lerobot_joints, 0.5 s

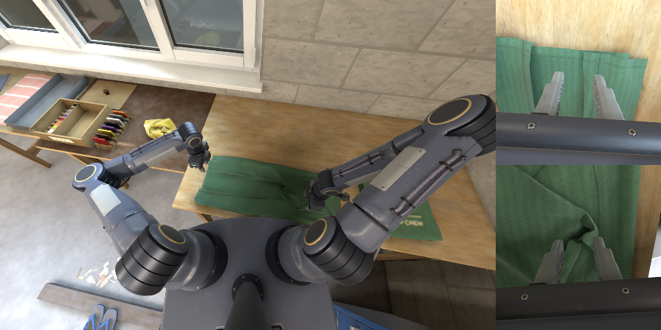R joints 37 43 10 138 -114 27 7, 263 -279 818, 0 0 -100, -97 23 0, 33. L joints 49 86 76 108 -101 93 136, 441 180 863, 0 0 -100, 97 -22 0, 33. Torso joints 587. Base. Head -2 61. Camera 38 -3 1583, 48 -2 -88, -4 -100 0
{"right_j1.pos": 37.2, "right_j2.pos": 43.3, "right_j3.pos": 10.2, "right_j4.pos": 137.7, "right_j5.pos": -113.6, "right_j6.pos": 26.6, "right_j7.pos": 6.8, "right_grip.pos": 30, "left_j1.pos": 49.1, "left_j2.pos": 86.1, "left_j3.pos": 76.0, "left_j4.pos": 107.9, "left_j5.pos": -100.9, "left_j6.pos": 92.8, "left_j7.pos": 136.5, "left_grip.pos": 30, "t1.pos": 587.2, "forward.pos": 0.0, "left.pos": 0.0, "turn_left.pos": 0.0, "pan.pos": -2.4, "tilt.pos": 60.9}

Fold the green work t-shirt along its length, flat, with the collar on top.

{"right_j1.pos": 40.3, "right_j2.pos": 48.4, "right_j3.pos": 11.7, "right_j4.pos": 137.1, "right_j5.pos": -121.4, "right_j6.pos": 30.2, "right_j7.pos": 12.6, "right_grip.pos": 30, "left_j1.pos": 49.1, "left_j2.pos": 86.1, "left_j3.pos": 76.0, "left_j4.pos": 107.9, "left_j5.pos": -100.9, "left_j6.pos": 92.8, "left_j7.pos": 136.5, "left_grip.pos": 30, "t1.pos": 587.2, "forward.pos": -0.1, "left.pos": -0.1, "turn_left.pos": 0.0, "pan.pos": -2.5, "tilt.pos": 60.9}
